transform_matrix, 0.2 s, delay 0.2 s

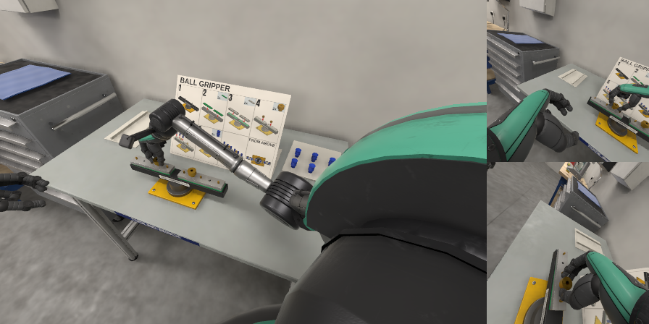R 596 -174 118, 1 1 -100, 98 18 1, 19, tips 14 29 124, 24 63 126, 6 64 125, -10 43 56, -22 42 51. L 588 93 183, -15 -75 -64, -98 20 0, 40, tips 15 -19 124, 24 -75 125, 7 -74 125, -10 -40 66, -22 -39 59. Base. Head -42 43. Camera 73 -56 568, 53 -49 -70, -67 -74 2
right matrix: -0.178 0.984 0.009 0.596 0.984 0.178 0.007 -0.174 0.005 0.010 -1.000 0.118; gripper: 0.019; thumb: 0.014 0.029 0.124; index: 0.024 0.063 0.126; middle: 0.006 0.064 0.125; ring: -0.010 0.043 0.056; little: -0.022 0.042 0.051
left matrix: -0.125 -0.980 -0.152 0.588 -0.630 0.197 -0.751 0.093 0.766 0.002 -0.643 0.183; gripper: 0.040; thumb: 0.015 -0.019 0.124; index: 0.024 -0.075 0.125; middle: 0.007 -0.074 0.125; ring: -0.010 -0.040 0.066; little: -0.022 -0.039 0.059
base: 0.000 0.000 0.000
head: -0.733 0.751

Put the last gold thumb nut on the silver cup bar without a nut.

right matrix: 0.540 0.842 0.007 0.596 0.842 -0.540 0.006 -0.173 0.009 0.002 -1.000 0.118; gripper: 0.004; thumb: 0.016 0.040 0.121; index: 0.023 0.056 0.124; middle: 0.006 0.058 0.123; ring: -0.011 0.044 0.056
left matrix: -0.125 -0.980 -0.152 0.588 -0.630 0.197 -0.751 0.093 0.766 0.002 -0.642 0.183; thumb: 0.015 -0.020 0.124; index: 0.024 -0.074 0.125; little: -0.021 -0.039 0.059
head: -0.730 0.750
